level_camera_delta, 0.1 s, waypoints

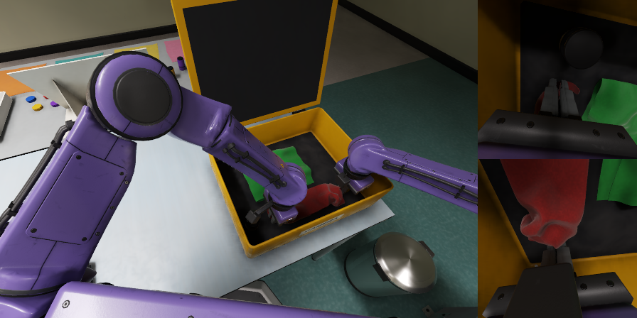R 340 615 323, 15 99 7, -43 0 90, 6. L 107 616 227, 0 100 1, -37 -1 93, 7. Base. Head 6 54. Camera 643, 0 81 58, 100 0 0

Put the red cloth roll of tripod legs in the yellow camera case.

R500501500500501500499 L500502500499500499498 B500500500 E500503
